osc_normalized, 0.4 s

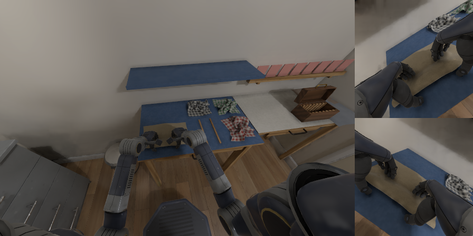R 471 -53 818, 1 23 -97, 99 12 4, 64, tips 15 8 124, 21 86 125, 4 87 125, -12 87 122, -28 89 109. L 471 63 818, 2 -22 -97, -99 12 -5, 64, tips 15 -7 124, 21 -86 125, 4 -86 125, -12 -87 122, -28 -89 109. Base. Head -9 49. Camera 110 -12 1442, 65 -10 -75, -15 -99 0

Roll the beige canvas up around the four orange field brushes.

[-0.011, 0.000, -0.007, -0.002, -0.012, 0.001, 0.29, 0.000, 0.104, 0.001, 0.000, -0.072, 0.001, 0.000, -0.114, 0.001, 0.000, -0.090, 0.000, 0.000, -0.094, 0.003, -0.008, 0.002, -0.007, 0.000, 0.000, 0.000, 0.31, -0.001, -0.108, 0.001, 0.000, 0.104, 0.001, 0.000, 0.091, 0.000, 0.001, 0.109, 0.000, -0.002, 0.083, 0.001, 0.000, 0.000, 0.000, 0.000, 0.000]
